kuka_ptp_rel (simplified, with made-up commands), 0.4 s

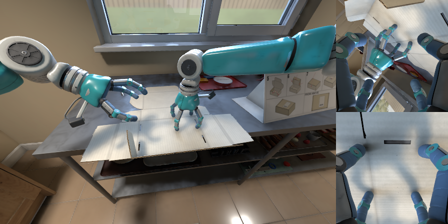R joints 59 26 -70 74 65 -78 -78, 479 -119 16, -1 0 -100, -72 69 1, 96, tips 0 -55 123, 54 0 123, 0 55 123, -53 0 123. L joints 37 37 -45 98 88 -55 -47, 438 53 132, 3 -80 -60, -3 60 -80, 93, tips 0 53 123, 53 0 123, 0 -53 123, -53 0 123. Torso joints 499. Base. Head -7 39. Camera 162 -11 324, 77 -10 -63, -13 -99 0

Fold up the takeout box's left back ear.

R: PTP_REL {A1 -1.70, A2 3.02, A3 -1.42, A4 12.39, A5 -5.66, A6 -1.24, A7 10.03}
R: GRIP(105.8)
R: SET_thumb({thumb_x 0.0, thumb_y -3.5, thumb_z 0.1})
R: SET_index({index_x 4.8, index_y 0.0, index_z 0.1})
R: SET_middle({middle_x 0.0, middle_y 3.4, middle_z -0.2})
R: SET_ring({ring_x -3.9, ring_y 0.0, ring_z -0.2})
L: PTP_REL {A1 1.69, A2 -3.43, A3 1.78, A4 -17.68, A5 2.02, A6 1.46, A7 -9.22}
L: GRIP(93.2)
